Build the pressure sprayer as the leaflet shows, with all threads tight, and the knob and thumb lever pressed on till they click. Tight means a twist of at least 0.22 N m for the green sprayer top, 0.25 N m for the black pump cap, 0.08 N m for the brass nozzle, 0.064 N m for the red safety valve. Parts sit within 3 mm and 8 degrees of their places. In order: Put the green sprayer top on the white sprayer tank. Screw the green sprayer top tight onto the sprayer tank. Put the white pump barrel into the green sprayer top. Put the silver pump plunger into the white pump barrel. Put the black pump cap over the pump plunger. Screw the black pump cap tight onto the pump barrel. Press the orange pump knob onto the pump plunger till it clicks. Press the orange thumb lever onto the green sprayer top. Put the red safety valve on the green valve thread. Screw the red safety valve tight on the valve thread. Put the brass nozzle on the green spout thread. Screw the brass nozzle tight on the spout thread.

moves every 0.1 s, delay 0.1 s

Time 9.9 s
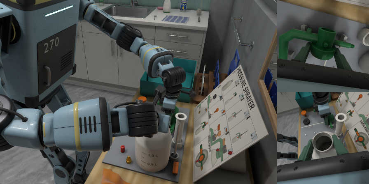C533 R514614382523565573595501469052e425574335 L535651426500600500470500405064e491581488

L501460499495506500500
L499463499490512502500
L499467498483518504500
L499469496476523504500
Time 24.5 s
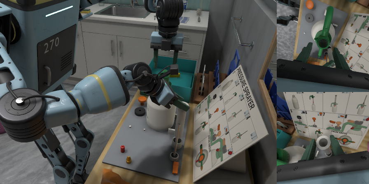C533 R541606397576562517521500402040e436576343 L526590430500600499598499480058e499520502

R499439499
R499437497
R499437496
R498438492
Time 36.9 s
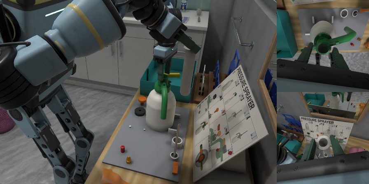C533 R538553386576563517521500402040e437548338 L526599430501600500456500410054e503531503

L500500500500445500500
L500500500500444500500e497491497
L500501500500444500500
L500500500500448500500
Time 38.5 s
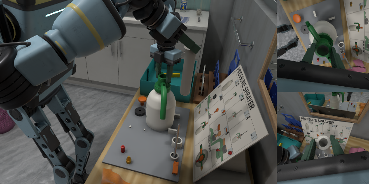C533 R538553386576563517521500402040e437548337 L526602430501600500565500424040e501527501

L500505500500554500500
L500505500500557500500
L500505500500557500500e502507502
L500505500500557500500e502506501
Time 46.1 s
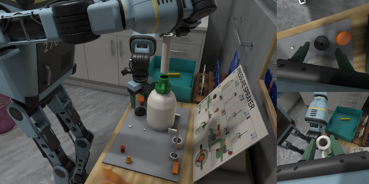C533 R526559433475563574595501531040e464533378 L504645448500600501574499568072e506559518

R500501500 L499502499
R500505499 L500512497499501499500
R501510498 L501523496498501499500
R502514498501500501500 L500525497
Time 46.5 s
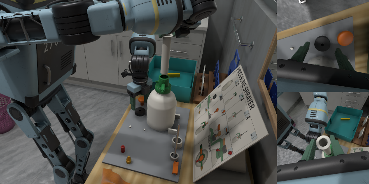C533 R526560433475563574595501531040e464533378 L504649447501600501574499567072e506560517

R501517499 L501520499499500500466
R500527500 L500511499
R500538500e500516493 L500504500
R500545499e500519494
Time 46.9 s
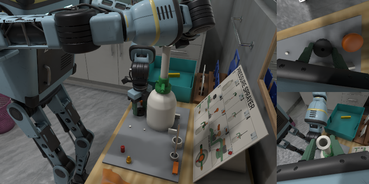C533 R526570432474562574595501532040e464538377 L504656447501600499574500567051e504565516

R500547499e500522497 L500501500
R501546500
R500544500
R500534500
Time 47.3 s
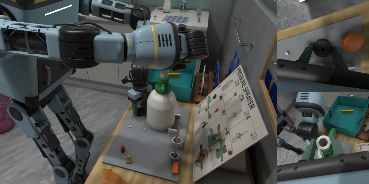C533 R526591432474561575595501532040e465547376 L504656447501600499574500567051e504565516

R501520500
R501509500
R500503500
hold
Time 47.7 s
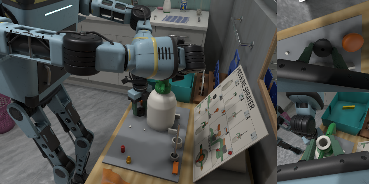C533 R526598432474562574595501532040e465553377 L504656447501600499574500567051e504565516

hold
R500500500500500500524 L500484501500496500500
R501498498 L500467502500491500500
R504490488501501499500 L501461504500482500500
R506484478503503498476 L501466507500473500500e504479512
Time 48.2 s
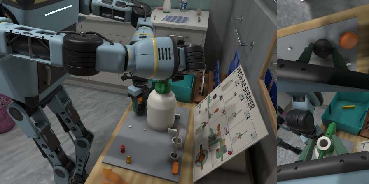C533 R526599432474562574595501532051e465553377 L505651447501600499571500570051e505561518

R507485475509507495500 L502469507500463500500e503481513
R506490477514512492500 L502472509500455501500e501485514
R505497480520518490500 L502474510500453501500e501487515
R503501483524523488500 L501474510500453500500
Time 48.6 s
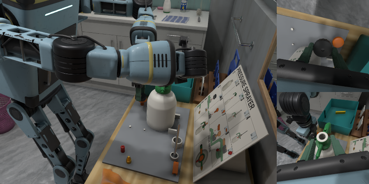C533 R529593422487554583597491521035e460553366 L505635451501600499524500597051e507553524

R502506482525529489500 L501475510500453500500
R503503479524534491500e445540456 L502473509499452500500
R503507475522538495500e444540466 L502474510500451501500
R503509473519540499500 L503474511500451501500
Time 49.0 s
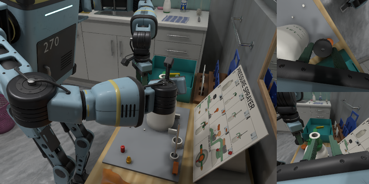C533 R530593416525525594595476481034e440569344 L506625454502600499463501593051e507548530

R502514471515540505500 L502474511500452501500
R501514470511539509500 L502474510500453500500e498484512
R499516471507537514500 L502475510500455500500e497483510
R497518471504535519500 L502476509500455501500e497486511
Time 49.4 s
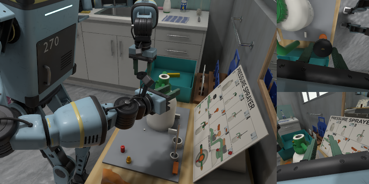C533 R531598402578506562562491422034e419583336 L507612459501600499407501536051e506542536

R497518470501533523500 L502475509500454500500e497487511
R495523470498530527500 L502476511500453500500e496486511
R493522471495526529500e519473498 L502474510500452500500e495484512
R491521473493521531500e523475503 L503473510500451501500e495484511
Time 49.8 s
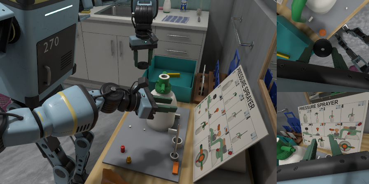C533 R530605391593529524523506403034e419577332 L507603463501600499403501477051e504536541

R492517482495513524500e520482504 L502474510500452501500e495485510
R497506492497506512500 L503474510500452500500e494484511
L501476510500455500500e494485508
L501476509500457500500e493484509
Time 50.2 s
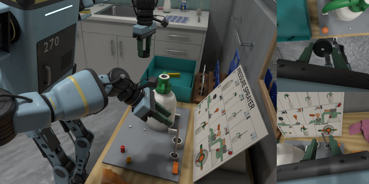C533 R526613381578563497495501400034e425569333 L509590468501600499450500413051e502529546

L502478509500459501500
L502479508500462501500
L501486506500472500500
R500500500 L501493503
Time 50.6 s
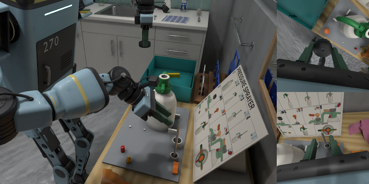C533 R526612381577563496495500400034e426569333 L509580472501600499510499401051e499523549

hold
hold
L500501499500500500500
hold
R502502500
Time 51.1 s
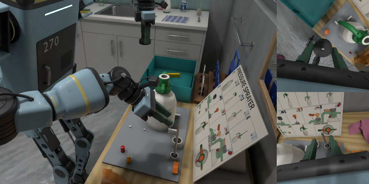C533 R526613381577563497495500400034e426569333 L509578473501600499521499402051e498522550

R512510500
R521517500
R523518499501499499500
R518514499
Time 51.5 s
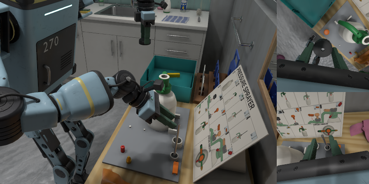C533 R531616381577563497495501400034e429571336 L509578473501600499521499402051e498522550

R509507499
hold
hold
R500500500500500500466
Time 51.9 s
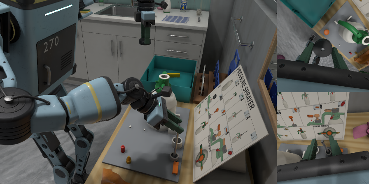C533 R536620381578563498496501400034e431573338 L509578473501600499521499402051e498522550

hold
hold
hold
hold
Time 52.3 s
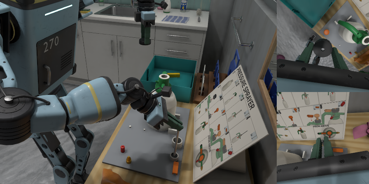C533 R536620381578563498496501400007e431573338 L509579473501600499521499402051e498522550

hold
hold
hold
R500480501
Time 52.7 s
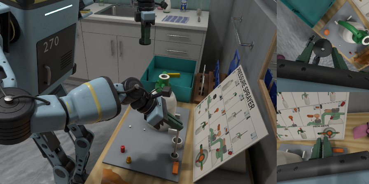C533 R536620381578563498496501400006e431573338 L509579473501600499521499402051e498522550

R500459502
R500446505500498501500
R499444507500497501500
R499438509500496500500
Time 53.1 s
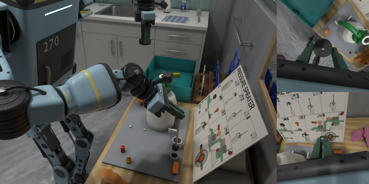C533 R536606382578563499497501400007e432565337 L509578473501600499521499402051e498522550

R498436511499495500500 L500500500
R497437514499494500500
R497439519500494500500
R496448528500494501500
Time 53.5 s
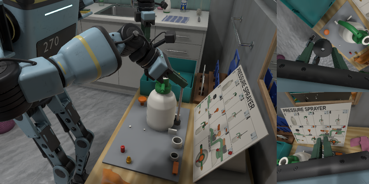C533 R535582386578563503503500400007e434552336 L509579473501600499521499402051e498522550

R495457539500494501500
R493469551500494500500
R491479559500495499500
R490486560500495499500
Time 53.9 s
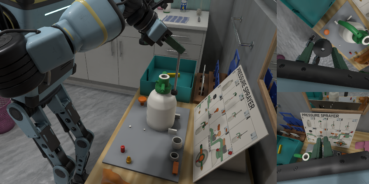C533 R533559403577563511513500401007e441542341 L509578473501600499521499402051e498522550

R491491557500495500500e523487527
R493500545500496500500
R495506533500497500500
R497507517
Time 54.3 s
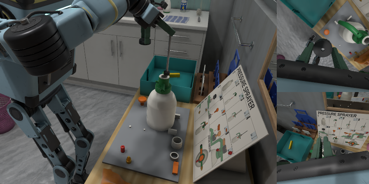C533 R529555427576563516520500402007e451538352 L509578473501600499521499402051e498522550

R499502505
hold
hold
hold
R500501500501500500500
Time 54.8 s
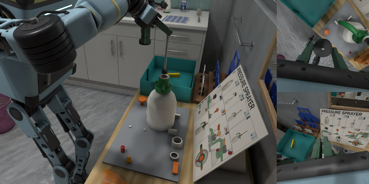C533 R528557431576563517521500402007e453538355 L509578473501600499521499402051e498522550

R500502499
R500504499
R500505500
R500505500
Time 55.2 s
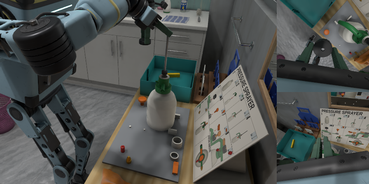C533 R528558431576563517521501402007e453539354 L509578473501600499521499402051e498522550

R499505500
R499506500
R500506500
R501505500
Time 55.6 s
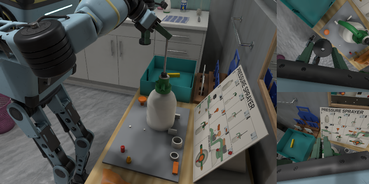C533 R528560431576563517521501402007e453540354 L509578473501600499521499402051e498522550

R500505500
R500505500
R500505500
hold
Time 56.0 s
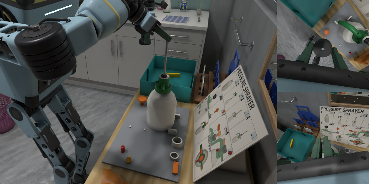C533 R528563431576563517521501402007e453542354 L509578473501600499521499402051e498522550

hold
hold
R500520500
R500540500
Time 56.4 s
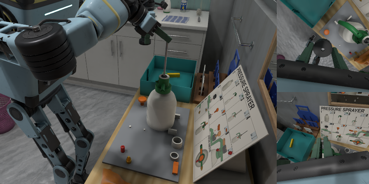C533 R528564431576563517521501402007e453542354 L509578473501600499521499402051e498522550

R500548500501500499500
R500546500
R500544500
R500540500
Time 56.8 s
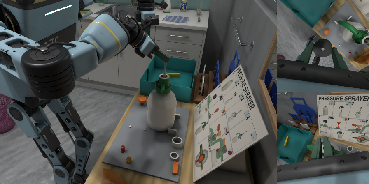C533 R528584431576562518521502402007e452553353 L509578473501600499521499402051e498522550

R500532500
R500522500
R500511500
hold
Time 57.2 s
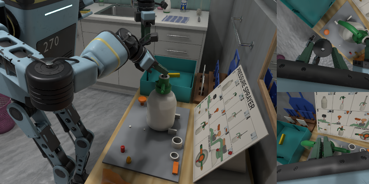C533 R528597431576562518521502402007e451561353 L509578473501600499521499402051e498522550

hold
hold
R500500500500500500528
hold
hold
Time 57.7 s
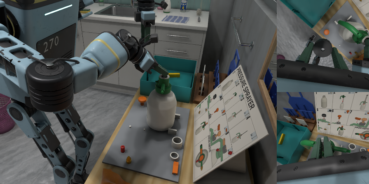C533 R528597431576562518521502402015e451562353 L509578473501600499521499402051e498522550

hold
hold
hold
R494496499
R483489497500501499500
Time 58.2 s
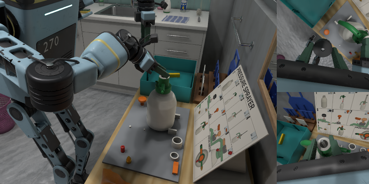C533 R528597431576562518521502402035e451562353 L509578473501600499521499402051e498522550

R477490495500502496540 L505501487500495501500
R477499496501503492540 L515504463500487501500
R480513496502504488540 L523507445501481501500
R483524497502505484536 L526507439500479501500
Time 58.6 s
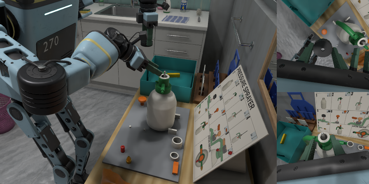C533 R521594430579559517520501402043e447563349 L511579469500600499526499403051e501522542

R484530499502506481500 L524508441500479500500
R484531502502506480500 L522508446500481500500
R487524502502505484500 L519511455499484500500
R494512501 L515516466499487500500
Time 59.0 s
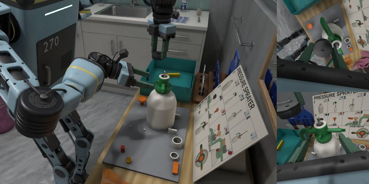C533 R512605429594534510511501401086e440581350 L522583441498600500557501418051e503525515

R499503501 L510514479500492499500
R500500501500500499500 L504508491
L501502498499499500500
R500500500
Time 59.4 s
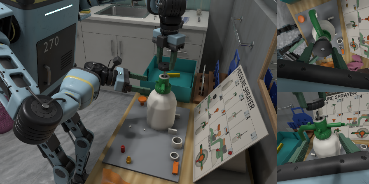C533 R511608430596527508508501400086e438586351 L527588430498600500566501425051e502529504

hold
hold
hold
R500500499
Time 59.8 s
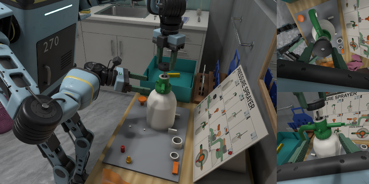C533 R510608430596526508508501400086e438586351 L527588430498600499567501426051e502529504

hold
hold
hold
L500500500501500499500
L501501499501500498500
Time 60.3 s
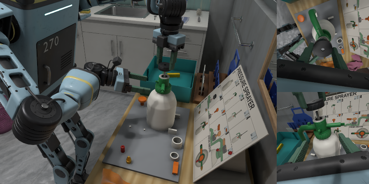C533 R511608429596526508508501400086e438586351 L527588430498600499567501426051e502529504

L501503499501500498500
L500505499
L500506500
L500506500
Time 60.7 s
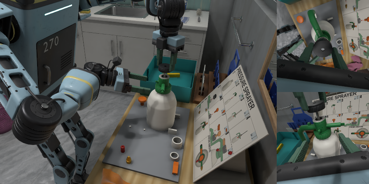C533 R510608429596526508508501400086e438586351 L527590430500600500567500426051e502529503

L500505500e499497500
L500505500e500498499
L500505500
L500506500
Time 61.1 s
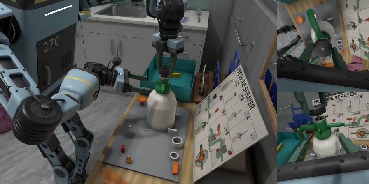C533 R510608429596526508508501400086e438586351 L527592430500600500567500426051e502529503

R501499500 L500505500
L499506500
L499506500
L500505500
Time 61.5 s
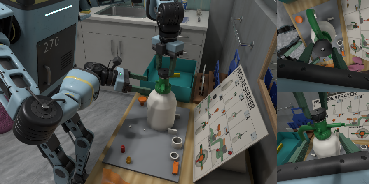C533 R511608429596526508508501400086e438586351 L527594430500600500567500426051e502531503

L500505500
L500505500
L500506500
L500506500
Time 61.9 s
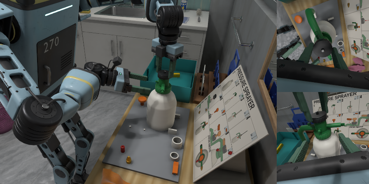C533 R511608429596526508508501400086e438586351 L527597430500600500567500426051e503532503

L500504500
L500500500
hold
hold
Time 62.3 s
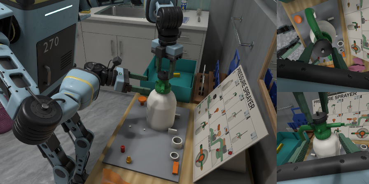C533 R511608430596526508508501400086e438586351 L527597430500600500567500426051e503532503

hold
hold
hold
R512503501
R525507502
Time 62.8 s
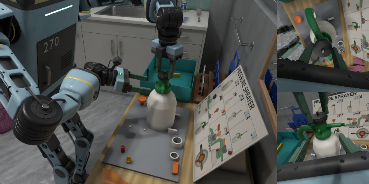C533 R511608430596526509509501400086e438586351 L527597430500600500567500426051e503532503

R530508503500499500500
R529508503
R525507502
R520505502
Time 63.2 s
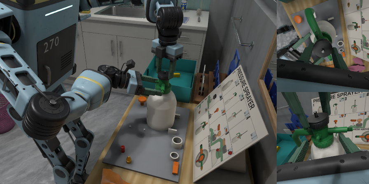C533 R524612431596526509509501400086e442586355 L527597430500600500567500426051e503532503

R511502501
hold
hold
R500500500501500500463
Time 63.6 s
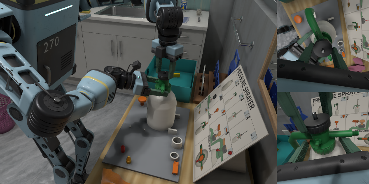C533 R528613431596526509509501400086e444586357 L527597430500600500567500426051e503532503

R500501500
hold
hold
hold
